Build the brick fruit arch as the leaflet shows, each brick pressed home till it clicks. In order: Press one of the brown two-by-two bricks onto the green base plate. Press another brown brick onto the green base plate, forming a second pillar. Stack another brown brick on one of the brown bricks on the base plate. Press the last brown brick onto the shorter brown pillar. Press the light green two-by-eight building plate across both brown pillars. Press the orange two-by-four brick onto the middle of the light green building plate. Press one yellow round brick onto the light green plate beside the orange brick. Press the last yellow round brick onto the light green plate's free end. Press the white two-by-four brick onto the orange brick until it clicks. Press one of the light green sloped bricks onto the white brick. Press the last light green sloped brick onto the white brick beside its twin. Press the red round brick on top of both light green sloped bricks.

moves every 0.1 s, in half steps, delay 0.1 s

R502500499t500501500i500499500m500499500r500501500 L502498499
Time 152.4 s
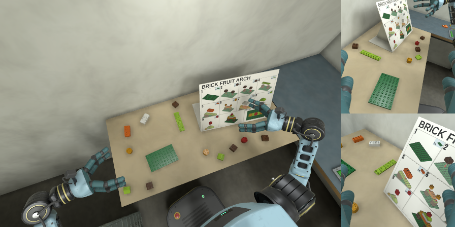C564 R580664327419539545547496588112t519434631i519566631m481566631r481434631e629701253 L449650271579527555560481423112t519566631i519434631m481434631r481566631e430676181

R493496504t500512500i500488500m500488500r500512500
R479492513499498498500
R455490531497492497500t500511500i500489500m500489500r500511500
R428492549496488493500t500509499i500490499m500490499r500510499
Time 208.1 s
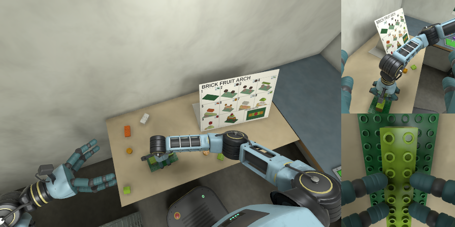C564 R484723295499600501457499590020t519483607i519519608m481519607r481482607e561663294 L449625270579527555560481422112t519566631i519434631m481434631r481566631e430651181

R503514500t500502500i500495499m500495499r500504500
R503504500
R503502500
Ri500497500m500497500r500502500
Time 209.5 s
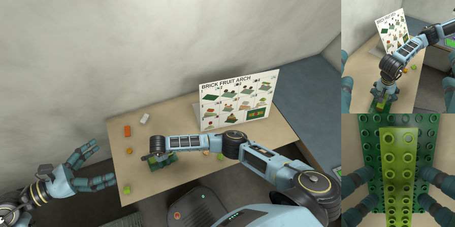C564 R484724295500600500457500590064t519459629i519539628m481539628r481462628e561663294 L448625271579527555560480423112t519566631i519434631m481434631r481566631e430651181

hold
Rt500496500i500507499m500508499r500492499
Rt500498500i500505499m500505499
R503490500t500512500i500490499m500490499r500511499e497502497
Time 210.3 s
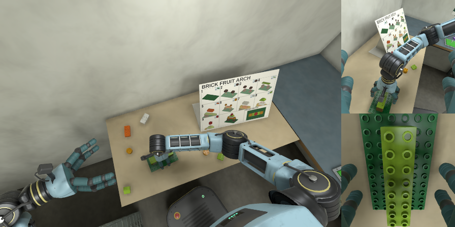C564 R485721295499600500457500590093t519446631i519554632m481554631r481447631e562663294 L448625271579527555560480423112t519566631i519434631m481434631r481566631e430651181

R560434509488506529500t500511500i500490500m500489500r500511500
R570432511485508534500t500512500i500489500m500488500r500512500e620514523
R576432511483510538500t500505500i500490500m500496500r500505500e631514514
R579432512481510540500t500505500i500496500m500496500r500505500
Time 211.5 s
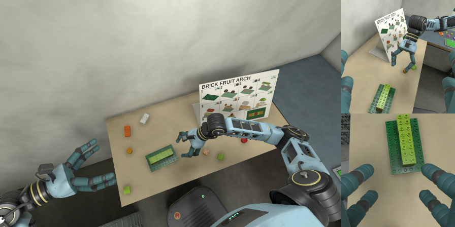C564 R513692299447583483469499595055t519464631i519535631m481536631r481465631e617661297 L449625271579527555560480423112t519566631i519434631m481434631r481566631e430651181

hold
hold
hold
B501501496
B503506483
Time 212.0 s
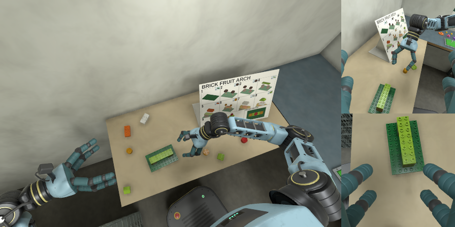C564 R514691299445582483469500595057t519463631i519536631m481536631r481464631e619660297 L448625271579527555560480423112t519566631i519434631m481434631r481566631e430651181

B505512466
B508517450
B510521439
B512523434
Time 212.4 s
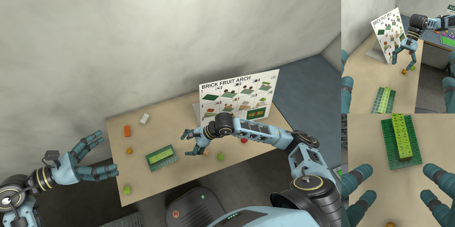C564 R519691302444582488478500598057t519463631i519536631m481536631r481464631e622660290 L451625279584527547553480418112t519566631i519434631m481434631r481566631e424651191

B511522435
B510520442
B508516454
B505510470
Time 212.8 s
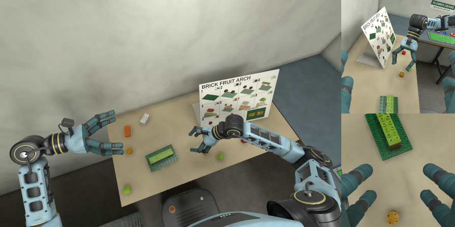C564 R527691305443582498497500600057t519463631i519536631m481536631r481464631e627660274 L455625296591527531537480409112t519566631i519434631m481434631r481566631e413651214

hold
hold
hold
hold
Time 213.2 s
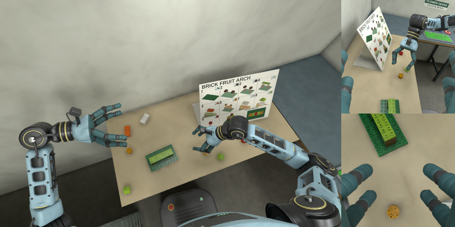C564 R530691306443582501502500600057t519463631i519536631m481536631r481464631e628660269 L458625300593527526532480407112t519566631i519434631m481434631r481566631e411651221

hold
L497502500t500499500i500501500m500501500r500499500
L497510503498496501500t500488500i500512500m500512500r500488500
L494522508495492504500
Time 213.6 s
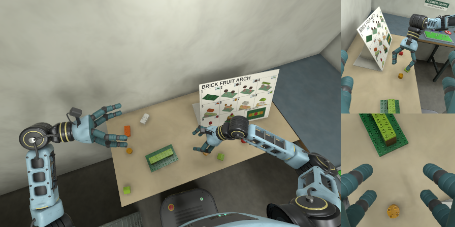C564 R530691306443582501502500600057t519463631i519536631m481536631r481464631e628660270 L458625300593527526532480407112t519566631i519434631m481434631r481566631e411651221

L489546518492480509500t500489500i500511500m500511500r500489500
L484572527488470513500t500491500i500510500m500510500r500490500
L478590532486462517500i500510501m500510501r500490501
L476598537484460519500t500497500i500503500m500503500r500497500
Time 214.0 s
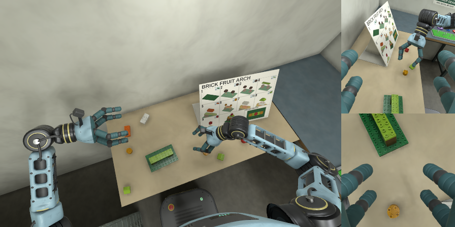C564 R530691306443582501502500600057t519463631i519536631m481536631r481464631e628660270 L456632303589532533541478411090t519553631i519447631m481447631r481553631e411651218

L474602538484458519500t500496500i500507500m500507500r500493500
L474604538484458519500t500486500i500520499m500520499r500480499
L474606538483456520500t500497500i500504500m500504500r500496500
L474604538483456520500t500503499i500496499m500496499r500504499
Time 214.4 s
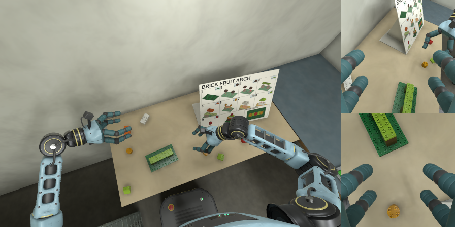C564 R530691306443582501502500600057t519463631i519536631m481536631r481464631e628660270 L452649310576544548562476425074t519545632i519456632m481456632r481544632e410652212

L474604538483456520500
L474604538483456520500
L476606539483456520500
L476604539483456520500
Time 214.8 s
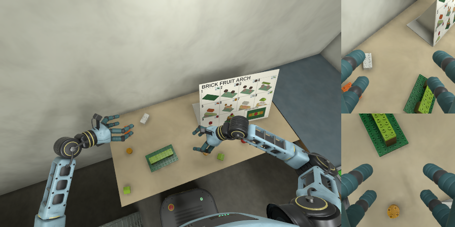C564 R530691306443582501502500600057t519463631i519536631m481536631r481464631e628660270 L447666317557556560580477445078t519548631i519453631m481453631r481547631e410652209

L476604539483454520500
L474604541483454520500
L474604541484456519500
L474604541484456519500
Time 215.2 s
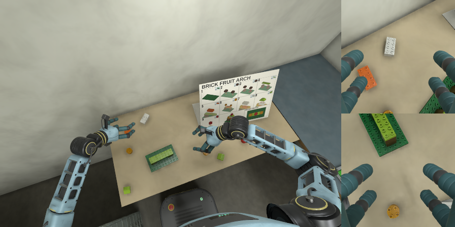C564 R530691306443582501502500600057t519463631i519536631m481536631r481464631e628660270 L442684324535568565593481469080t519548631i519452631m481452631r481548631e412655212

L474604541483456520500
L476604542483456520500
L476602542483456520500e559548560
L477598538484458519500
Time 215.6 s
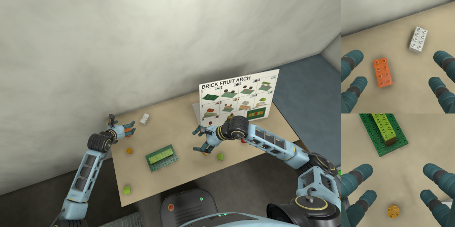C564 R530691306443582501502500600057t519463631i519536631m481536631r481464631e628660270 L437702331513576563599489493080t519548631i519452631m481452631r481548631e418661220

L484584530487466516500
L487566519490474513500
L495540510
hold
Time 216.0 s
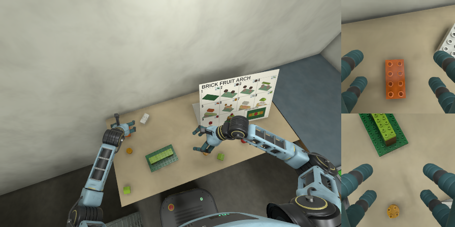C564 R530691306443582501502500600057t519463631i519536631m481536631r481464631e628660270 L433717336494582558599498514080t519548631i519452631m481452631r481548631e426667228

hold
hold
hold
hold
hold
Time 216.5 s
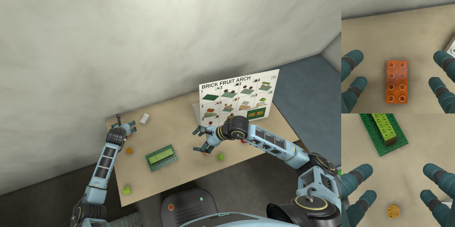C564 R530691306443582501502500600057t519463631i519536631m481536631r481464631e628660270 L433720337490582557599500517080t519548631i519452631m481452631r481548631e428668230

L500496497
hold
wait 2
L499518498t500493500i500507500m500507500r500493500
L497536500t500487500i500513500m500513500r500487500
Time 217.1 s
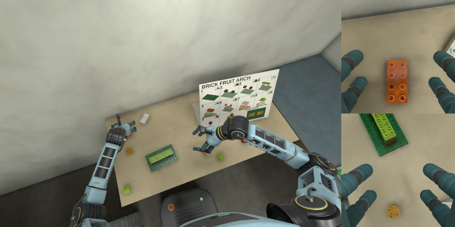C564 R530691306443582501502500600057t519463631i519536631m481536631r481464631e628660270 L433719337490582557599500517080t519548631i519452631m481452631r481548631e428668230

L497542500t500487500
L497534500t500487500i500512500m500512500r500488500
L499520498t500488500i500512500m500512500r500488500
Lt500488500i500512500m500512500r500488500
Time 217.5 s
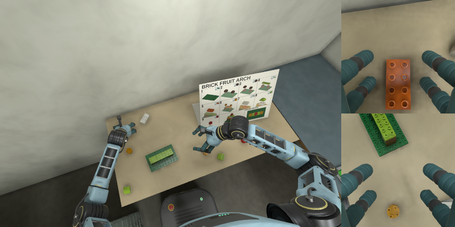C564 R530691306443582501502500600057t519463631i519536631m481536631r481464631e628660270 L432726337490582556599500517048t519531631i519467631m481467631r481533631e429669230

Lt500489500i500512500m500512500r500488500
hold
L502498499t500494499i500510498m500510498r500490498
L502496499t500497500i500504500m500504500r500499500
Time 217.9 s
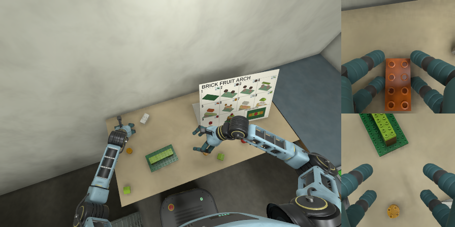C564 R530691306443582501502500600057t519463631i519536631m481536631r481464631e628660270 L432726337490582557599500517027t519521631i519478631m481477631r481523631e430669230

L503482497t500494498i500510497m500511497r500489497
L506468495t500487495i500520492m500523491r500477491
L518462484500506500500t500482492i500527486m500531485r500468485
L533464474500516500500t500488495i500519491m500528487r500472487
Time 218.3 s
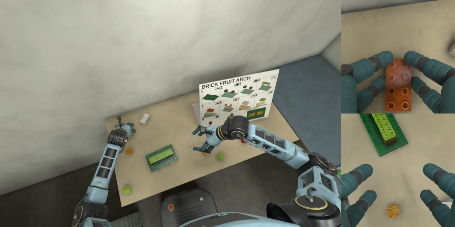C564 R530691306443582501502500600057t519463631i519536631m481536631r481464631e628660270 L432723337490582557599500517004t519511628i519491627m481479631r481521631e429669230

L548470464500528500500t500498499i500505498m500523490r500477490
L556472457500538500500t500510505i500485507m500503501r500497501
L563478454499544498500t500511505r500496501
L566480451499548498500t500509504m500504501r500495501
